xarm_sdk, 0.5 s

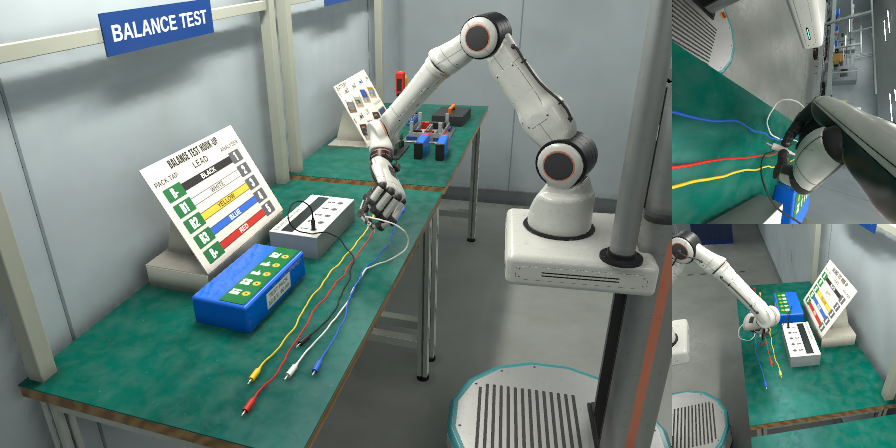R 553 1 80, 46 49 -74, -77 63 -7, 0, tips 24 52 154, 26 78 156, 9 62 96, -14 59 85, -30 57 77. Base. Camera 229 1411 756, 26 -87 -42, -96 -26 -5
arm.set_servo_cartesian([553.4, 0.9, 80.4, -174.9, 41.8, -125.8])
arm.set_gripper_position(0)
arm.move_thumb(24.0, 52.2, 153.9)
arm.move_index(26.1, 78.4, 156.2)
arm.move_middle(8.8, 62.1, 95.7)
arm.move_ring(-14.0, 59.1, 85.5)
arm.move_little(-30.1, 57.3, 77.4)
base.move(0.0, 0.0, 0.0)

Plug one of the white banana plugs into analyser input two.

arm.set_servo_cartesian([653.6, 23.7, 145.7, -172.9, 65.4, -146.8])
arm.move_thumb(25.6, 57.8, 151.8)
arm.move_index(27.0, 72.7, 153.4)
arm.move_middle(8.6, 62.2, 95.9)
arm.move_ring(-14.1, 59.2, 85.4)
arm.move_little(-30.1, 57.3, 77.0)
